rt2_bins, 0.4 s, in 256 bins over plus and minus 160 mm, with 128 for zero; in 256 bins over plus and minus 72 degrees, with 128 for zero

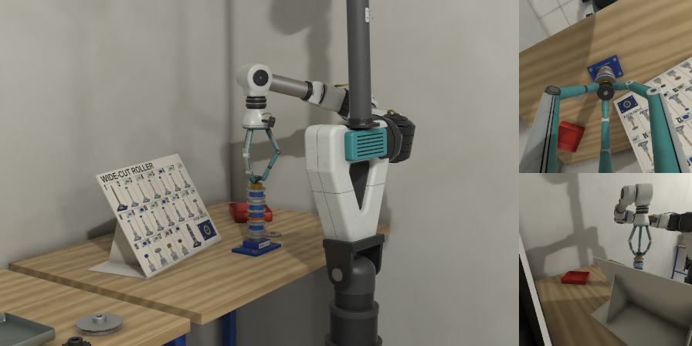R 446 -116 217, 0 0 -100, 69 72 0, 28, tips 0 -20 198, 18 10 199, -18 10 199. Base. Camera -1041 1406 606, 69 -71 -17, -72 -70 0

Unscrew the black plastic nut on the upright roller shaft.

0 128 128 128 128 128 75 207 128 121 130 137 132 131 118 131 131 128 128 128
